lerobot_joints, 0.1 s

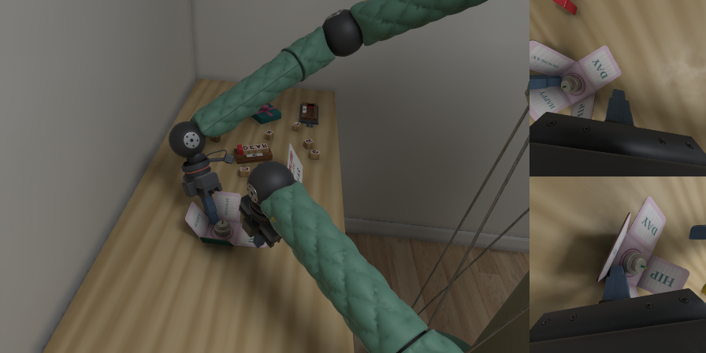R joints 54 26 -82 68 94 -73 -10, 768 -75 15, -35 36 -86, -60 62 51, 0. L joints 23 24 -49 103 36 -86 95, 643 17 56, 8 -21 -97, -69 69 -21, 0. Torso joints 945. Base. Camera 606 608 717, 5 -78 -63, -99 -10 5
{"right_j1.pos": 53.8, "right_j2.pos": 26.5, "right_j3.pos": -81.9, "right_j4.pos": 68.2, "right_j5.pos": 94.0, "right_j6.pos": -73.0, "right_j7.pos": -9.7, "right_grip.pos": 0, "left_j1.pos": 22.6, "left_j2.pos": 23.6, "left_j3.pos": -49.2, "left_j4.pos": 102.7, "left_j5.pos": 36.2, "left_j6.pos": -86.4, "left_j7.pos": 95.5, "left_grip.pos": 0, "t1.pos": 944.7, "forward.pos": 0.0, "left.pos": 0.0, "turn_left.pos": 0.0}

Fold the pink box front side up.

{"right_j1.pos": 53.6, "right_j2.pos": 26.3, "right_j3.pos": -82.0, "right_j4.pos": 67.9, "right_j5.pos": 93.8, "right_j6.pos": -72.6, "right_j7.pos": -9.8, "right_grip.pos": 0, "left_j1.pos": 21.6, "left_j2.pos": 21.1, "left_j3.pos": -49.2, "left_j4.pos": 102.9, "left_j5.pos": 32.6, "left_j6.pos": -89.6, "left_j7.pos": 105.3, "left_grip.pos": 0, "t1.pos": 944.1, "forward.pos": 0.0, "left.pos": -0.1, "turn_left.pos": 0.0}
